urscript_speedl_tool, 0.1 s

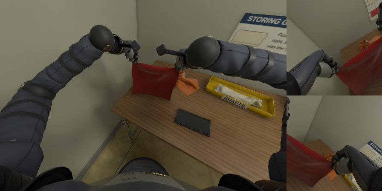R 164 270 393, 3 95 30, 25 -30 92, 0, tips 16 44 122, 21 58 125, 4 55 124, -12 53 122, -27 55 110. L -45 269 464, 16 95 26, -36 31 -88, 0, tips 15 -41 125, 22 -53 127, 4 -51 125, -13 -47 122, -28 -49 109. Base. Head 2 50. Camera 1361, 0 77 64, 100 0 0

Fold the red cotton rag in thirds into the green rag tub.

speedl(in_tool([-0.005, 0.075, -0.115, -0.15, 0.22, -0.38]), a=5) # right
rq_move(255) # right
set_thumb([0.000, 0.000, 0.000]) # right
set_index([0.000, 0.000, 0.000]) # right
set_middle([0.000, 0.000, 0.000]) # right
set_ring([0.000, 0.000, 0.000]) # right
set_little([0.000, 0.000, 0.000]) # right
speedl(in_tool([0.012, 0.006, -0.136, 0.18, -0.23, -0.33]), a=5) # left
rq_move(254) # left
set_thumb([0.000, 0.000, 0.000]) # left
set_index([0.000, 0.000, 0.000]) # left
set_middle([0.000, 0.000, 0.000]) # left
set_ring([0.000, 0.000, 0.000]) # left
set_little([0.000, 0.000, 0.000]) # left
set_base([0.000, 0.000, 0.00])
set_head([0.00, 0.00])
